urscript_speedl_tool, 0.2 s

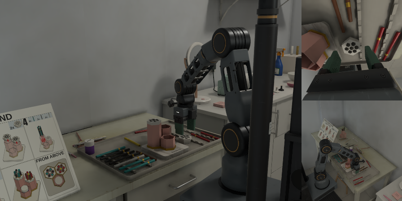R 138 471 1335, 0 100 -1, 72 0 70, 66. Base. Camera 537, -1 25 97, 100 2 0

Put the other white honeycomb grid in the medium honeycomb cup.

speedl(in_tool([0.002, -0.008, 0.042, 0.00, -0.01, 0.03]), a=5)
rq_move(75)
set_base([0.000, 0.000, 0.00])
